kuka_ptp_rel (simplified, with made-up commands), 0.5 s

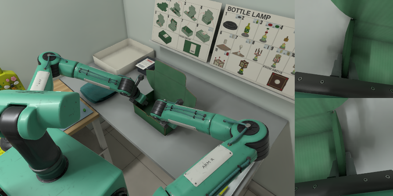R joints 101 24 -110 110 65 -76 104, 593 -66 20, 46 -9 -88, -21 -98 -1, 9. L joints 103 40 -114 109 65 -57 68, 645 153 30, 50 -11 -86, -21 -98 1, 10. Torso joints 447. Base. Camera -18 -377 837, 58 45 -67, 57 -82 -5

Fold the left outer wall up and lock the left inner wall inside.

R: PTP_REL {A1 -0.05, A2 -0.05, A3 0.01, A4 -0.23, A5 0.10, A6 0.09, A7 -0.19}
R: GRIP(8.6)
L: PTP_REL {A1 -1.96, A2 -0.32, A3 -0.39, A4 -0.78, A5 -2.02, A6 0.97, A7 0.72}
L: GRIP(8.6)
